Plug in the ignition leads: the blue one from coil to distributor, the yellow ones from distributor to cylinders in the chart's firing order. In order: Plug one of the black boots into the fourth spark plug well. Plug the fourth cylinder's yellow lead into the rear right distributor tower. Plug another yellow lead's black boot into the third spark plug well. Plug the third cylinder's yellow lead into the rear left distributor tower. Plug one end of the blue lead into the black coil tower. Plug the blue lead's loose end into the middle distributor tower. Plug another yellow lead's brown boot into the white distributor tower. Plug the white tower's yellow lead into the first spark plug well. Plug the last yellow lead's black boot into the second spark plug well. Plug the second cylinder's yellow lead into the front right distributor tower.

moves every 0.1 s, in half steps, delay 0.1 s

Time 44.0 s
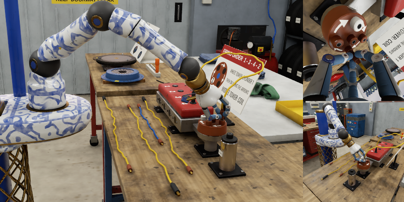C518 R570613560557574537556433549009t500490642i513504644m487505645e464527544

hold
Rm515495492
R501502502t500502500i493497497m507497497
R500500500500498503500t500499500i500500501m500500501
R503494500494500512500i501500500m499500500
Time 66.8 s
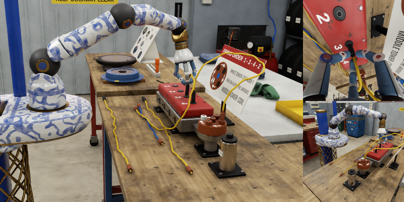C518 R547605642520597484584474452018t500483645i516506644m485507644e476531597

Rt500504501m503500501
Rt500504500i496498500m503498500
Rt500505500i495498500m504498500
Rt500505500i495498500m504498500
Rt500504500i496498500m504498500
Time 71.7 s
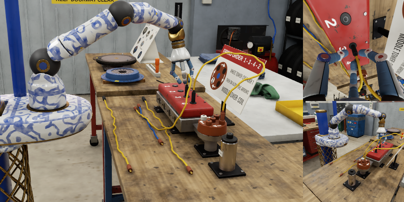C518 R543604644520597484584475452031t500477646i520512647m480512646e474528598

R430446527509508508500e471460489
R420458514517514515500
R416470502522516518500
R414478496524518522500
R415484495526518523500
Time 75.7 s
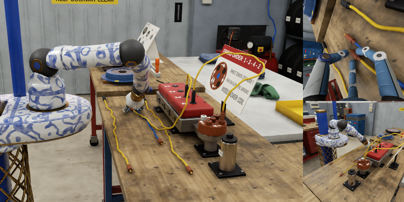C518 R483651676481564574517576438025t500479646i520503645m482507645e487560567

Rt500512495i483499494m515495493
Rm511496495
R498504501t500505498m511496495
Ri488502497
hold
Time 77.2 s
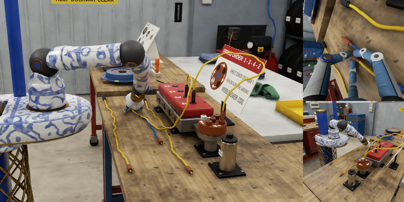C518 R483651676481564574516577438013t500484645i514499643m487505644e487561567

Rt500498501i507514505m493509504
Ri508515505m492509504
Rt500501500i504512504m495507503
Rt500502500i503511504m496505503
Rt500504499i500508503m499504502
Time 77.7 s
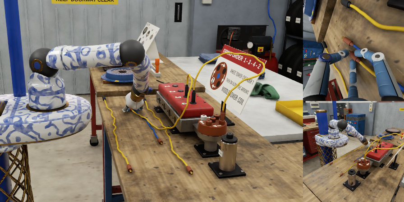C518 R482651677481564574517577438020t500478647i516502644m485506644e487560567

Rt500506500i497506503m501502502
Rt500505500i497505502m502502502
Rt500505500i496505502m503502501
Rt500505500i499507502m500504501
Rt500501500i498507501m501504501
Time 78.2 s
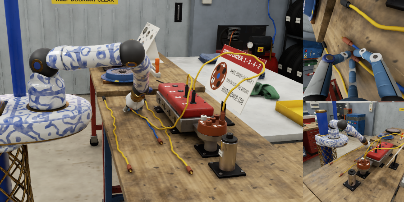C518 R483651676481564574517577438014t500485647i514500645m485504646e487561567

Rt500506497i492503498m508500498
Ri491502497m509499497
Rt500507497i490502498m510498497
Rt500507497i490502497m510498496
Rt500508496i489501496m511497495
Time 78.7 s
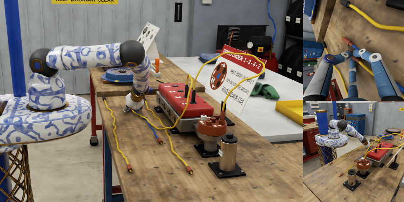C518 R483651676481564574517577438011t500487646i513499645m486504646e487561567

Rt500509495i488501495m512497494
Ri487500495m513496494
Rt500510495i486500494m514496493
Rt500511495i485499494m515495493
R500504500t500509496i489497495m513496494
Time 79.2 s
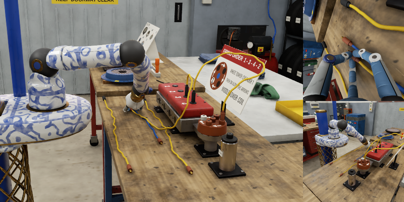C518 R483651676481564574516577438010t500488646i512499645m487504646e487561567

R500498500t500501498i497502498m505501497
R500496503t500492500i506508501m497506500
Rt500488502i510510503m493507501
Rt500489502i510511503m493506501
Rt500495501i507513503m493505502
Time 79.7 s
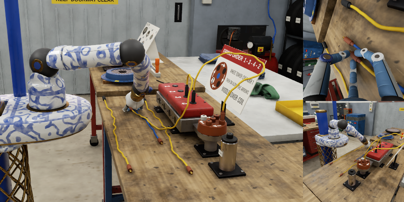C518 R482650677480564574516577438021t500480646i517503645m484508645e487560567

Rt500499500i506514502m494505501
R502502499i505514503m495505502
R500490497i505514503m495505502
R503474498i505515503
R515464493m501500500
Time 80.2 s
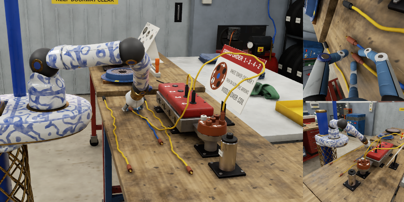C518 R482648676480564574516577438034t500477647i521513647m477514647e486559567

R527460486i502506500m503498499
R532468486i498495499
R529478488i497491499m502498499
R517488492i497492499m501499500
R508496497
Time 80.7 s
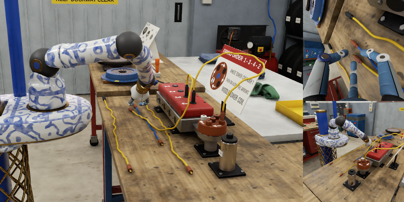C518 R489640673480564574516577438034t500477647i522516647m479512647e484553563

hold
R500500500i499499500
R499500498
R490506500500494500500
R481514502500484500500
R477518503500480500500e508526507
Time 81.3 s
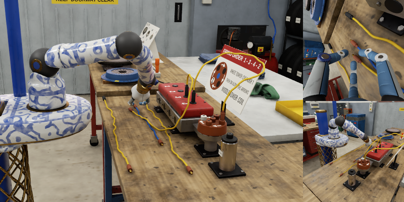C518 R489640673479564574517577438031t500477647i520512647m480512647e484553563

R474520502500478500500e509528511
R478526502500484500500e507526509
R486534501500492500500e507530509
R486528495e503520498
R481516492
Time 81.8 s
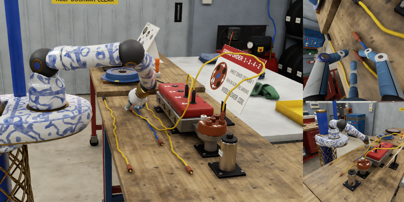C518 R483647674468564570527577442030t500477647i520512647m480512647e486561565

R484514492
R492520496
R496518498t500502500i497503500m501499500
R496514501t500502499i495505500m502501500
Rt500506498i490503498m507500498
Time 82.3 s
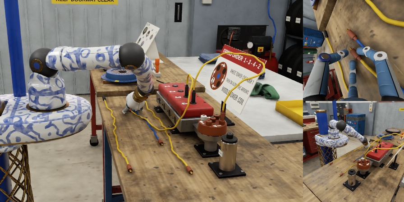C518 R480650672469564570528577442028t500477647i522504646m481507645e487563564

Rt500510496i484501495m513497495
Rt500512495i482500493m515496493
Ri486502495m511496495
Rt500494503i502511504m495505503
Rt500498502i496507502m502501501
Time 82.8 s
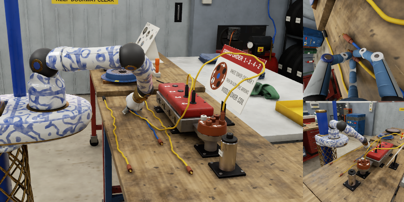C518 R480651672468564570528576442010t500487643i514499642m488504643e487563564

Rt500504499i490504498m508498497
Rt500510496i486501495m512495494
Rt500509496i486501495m513495494
Ri486501495
hold
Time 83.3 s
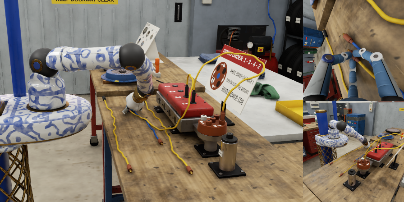C518 R480651672468564570527577442010t500488644i513498642m488504644e487563564

hold
Ri489498496m512496494
Rt500502499i495501499m506499498
Rt500495501i504506502m497504501
Rt500491503i508509504m493507503
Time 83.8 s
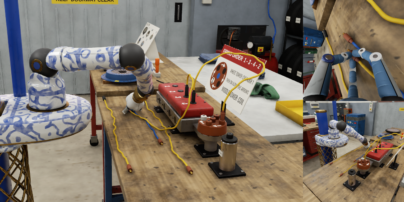C518 R480651672468564570527577442010t500487644i513497643m488504644e487563564

Rt500491503i508511504m492508503
Ri508512505m492509504
Rt500499500i508513504m491510504
Ri505519504m491511504
Rt500502499i503520504
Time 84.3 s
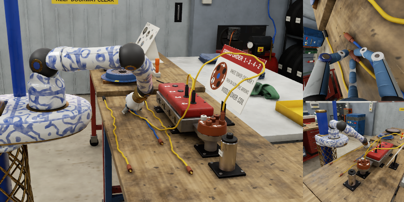C518 R479651672468564570527577442021t500478647i517500644m486505644e487563564

Rt500502500i503521504m492511504
Rt500504500i498510503m499504503
Rt500505500i496505502m501502502
Rt500505500i496504502m502501502
Rt500505500i494504501m504501501
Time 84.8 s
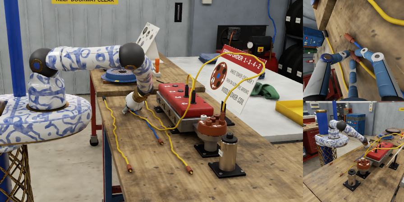C518 R480651672468564570528577442018t500482647i516502646m484506645e487563564

Rt500505500i493505501m504502501
Rt500500499i497507501
Rt500506498i491503498m507500498
Rt500511495i484500494m513497494
Rt500515493i480497490m518494490
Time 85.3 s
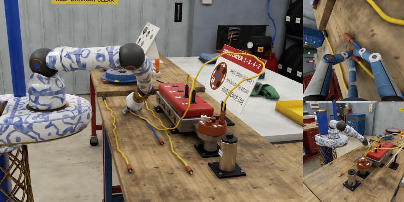C518 R480651672468564570527577442013t500485647i514500646m486503646e487563564

hold
hold
hold
hold
R498502501t500511494i486496492m515495492
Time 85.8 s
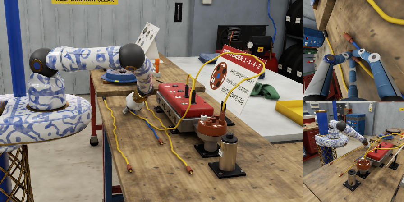C518 R480651672468564570527577442009t500488646i513499645m487503646e487563564

R498496501t500502498i495501497m506500497
Rt500492500i506507500m496506500
Rt500487502i510510502m492507501
Rt500488502i510511503m492506501
R502500499t500495501i506514503m492506502
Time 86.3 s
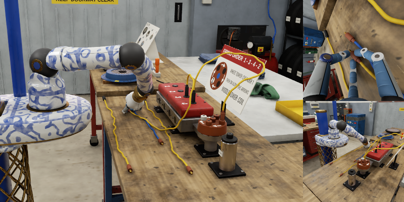C518 R479650672468564570527577442021t500480646i518502645m484508645e487563564

Ri504515502m493506501
R502498499i504515502
R502484499i504514502m496505501
R508470497i503513502
R521462494i502509501m502499500
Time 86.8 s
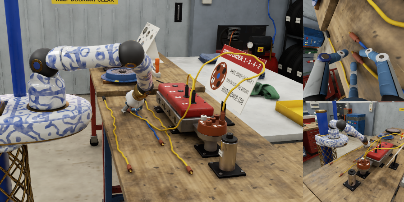C518 R479648672468564570527577442034t500477647i521513646m477513646e486561564

R531462491i499498500m503498500
R534472492i498493500m503497500
R528482494i497492499
hold
hold
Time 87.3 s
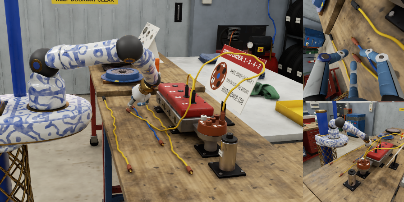C518 R487640670468564570527577442031t500477647i521513647m480512647e485556562

R480512500500492500500
R463526501500484500500i500499500
R467536503500488500500e509532511
R479538499500494500500
R482528493500496500500
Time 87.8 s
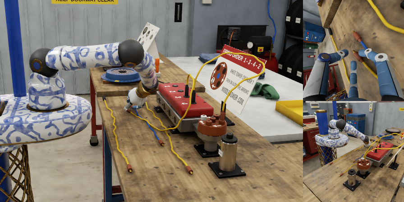C518 R481645670463564567531577444030t500477647i520512646m480511647e486560563

R480516490
R485516491
R494520495
R496518498i498504500
Rt500501499m501502500
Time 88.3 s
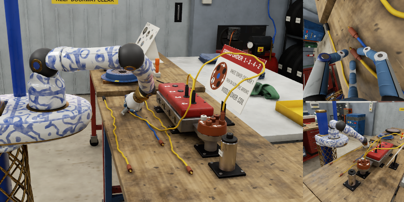C518 R478650668462564567533577445029t500477647i522506646m481508646e486563563

R495510504t500505498i492504499m505501499
Rt500509496i487502496m510498496
Rt500512495i482499493m515495493
Rt500510496
Ri488502497m510496496
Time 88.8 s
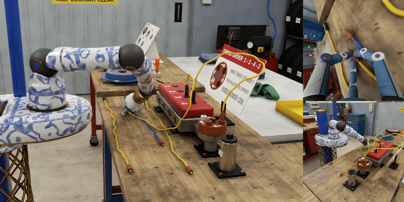C518 R478651669462565566533576445012t500485643i515500642m488505643e486563563

hold
Rt500504499
Ri488502497m511496495
Rt500505499i488502496
Ri487502496m511495495
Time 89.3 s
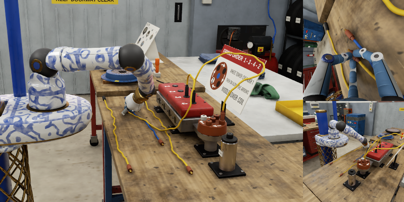C518 R478651668462564566533577445009t500489643i514499642m489505643e486564563

Rt500505498
Rt500506498i486501496m512495494
hold
Ri488500495
Rt500501499i493503498m506498497
Rt500493502i501507502m498503501
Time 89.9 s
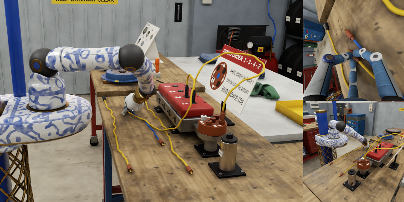C518 R478651668462564566533577445009t500489644i514499643m489505644e486564563

Rt500490503i506510504m493506503
Rt500490503i506511504m493507503
Ri507513504m492508503
Rt500498501i507514504m492508504
Ri507515504m491509504
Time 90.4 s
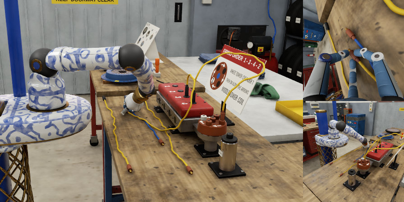C518 R477651668462564566533577445018t500479646i516501644m486506644e486563563

Ri506518504m491510504
Ri506519504m490510504
Rt500502499i505519504m492510504
Ri505520504m492510504
Rt500505500i499509503m499505503
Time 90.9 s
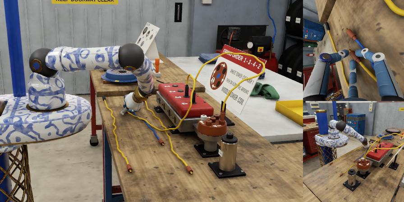C518 R477650669462564566533577445022t500479647i517504645m483507645e486563563

Rt500505500i497504502m502502502
Rt500505500i496503501m503501501
Rt500505500i494503501m505501501
Rt500505500i494504501m505501501
Rt500501499i497506500m502503500
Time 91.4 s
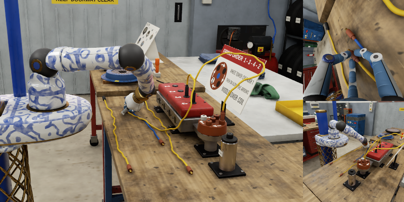C518 R477651668462564566533577445015t500485647i515501646m485505646e486563563

Rt500507497i490502497m509499497
Rt500512495i484498493m515495493
Rt500515493i480496491m519493490
hold
hold
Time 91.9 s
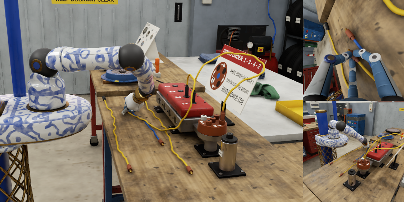C518 R477651668462564566533577445009t500488646i513500645m487504646e486563563

Rt500512494i483497492m517494491
Rt500505496i490501495m510498494
Rt500495499i501508500m499504499
Rt500490500i507511501m493507500
Rt500489501i508513502m493508501
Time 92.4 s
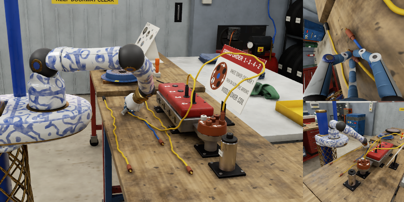C518 R477651669462564566532577445011t500487646i513499645m487504645e486564563

Ri509514503m493509502
Rt500498501i510516504m493510503
Ri510518504m493511503
R504502499t500501500i510519504m492511503
R504488499i510520504m492512504
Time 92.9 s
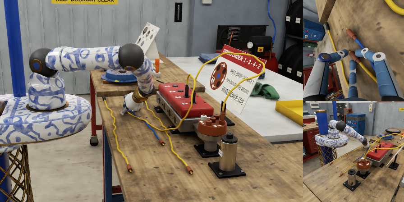C518 R477651669462564566533577445023t500477647i517503644m483507644e486563563

R500478497i509519504
R489484493i507515503
R480492487i503508501m502498500
R475498484i500502501m504494499
R476500486i497499500m504494498
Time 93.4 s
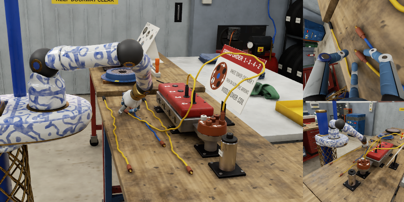C518 R474647667462564566533576444042t500477647i527522648m476517648e485559561

R481498489i494499499
R489490493i494496499
R503476498500498500500i495494499m501499500
R517466502500494500500i497492499e496488495
R536474500500488500500i498493499
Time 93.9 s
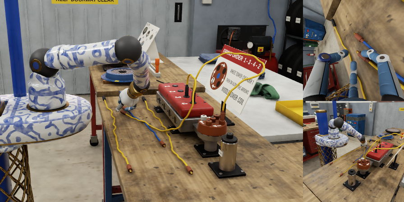C518 R472643665461564566533576445033t500477647i521517648m480512647e484556559

R545486496500484500500
R542492495500484500500
R532494498500488500500
hold
R504498499500498500500
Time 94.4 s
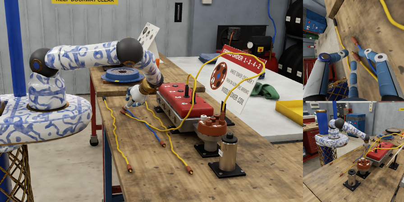C518 R481640664453564561540577449030t500477647i520512647m480512647e485558561

hold
R500500500
R492502503
R477504513
R460506523
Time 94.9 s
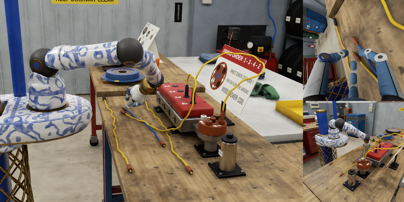C518 R480640664453564560540577449030t500477647i520512647m480512647e485558561

R446508529
R440508531
R439510532
R446516529e506510528
R469528519
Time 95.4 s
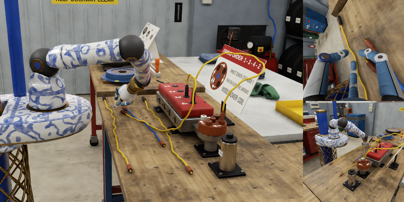C518 R465643673453565560540576449030t500477647i520512647m480512647e486556568

R493530511
R517518515
R528506524
R535500529
R538500529
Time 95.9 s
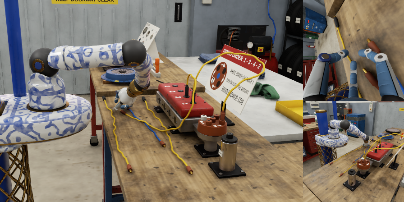C518 R467647678453564560540576449030t500477647i520512647m480512647e488562573

R538500529
R532492526
R519470511
R511458489
R515468461500500500500e494482456
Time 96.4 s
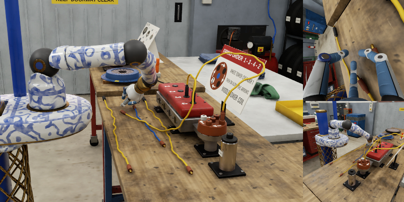C518 R475643684453564560540576449030t500477647i520512647m480512647e488562579

R522484440
R524492433
R524496436
R521498446
R515498461500498500500
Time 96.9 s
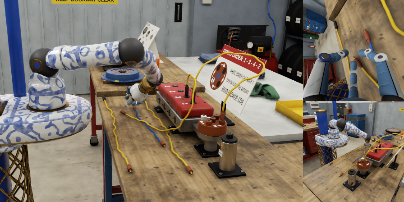C518 R481640667453564561540577449030t500477647i520512647m480512647e486559565

R507500479
hold
hold
R481508502
R466518501
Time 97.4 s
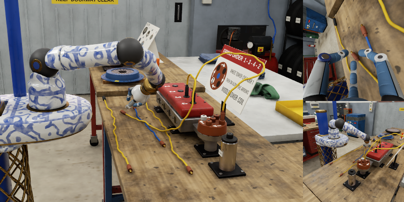C518 R482640663453564560540577450030t500477647i520512647m480512647e485558561

R463526501500498500500e503514500
R470532500e503520498
R484532499
R493528501
R497526500
